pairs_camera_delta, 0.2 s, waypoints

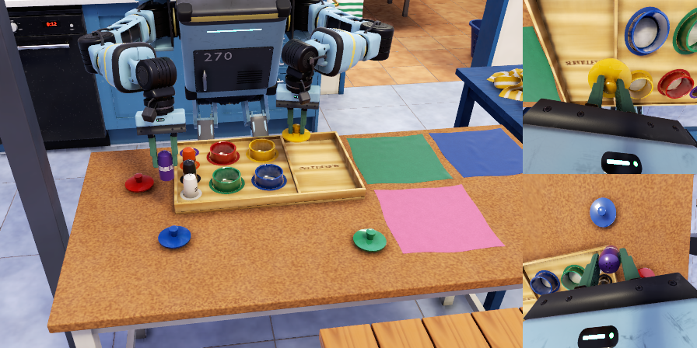R -230 -31 1238, 4 94 33, -99 8 -12, 35. L 95 -123 1409, 0 83 56, -99 -7 10, 21. Base. Camera 838, 0 -82 -57

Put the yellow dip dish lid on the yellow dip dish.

R: position x=+0 y=-2 z=+2 rotation rx=+0.1 ry=+0.0 rz=+0.0 grip=-6 | L: position x=+0 y=-1 z=+0 rotation rx=+0.1 ry=-0.1 rz=+0.1 grip=-7 | base forward=+0 left=+0 turn_left=+0.0
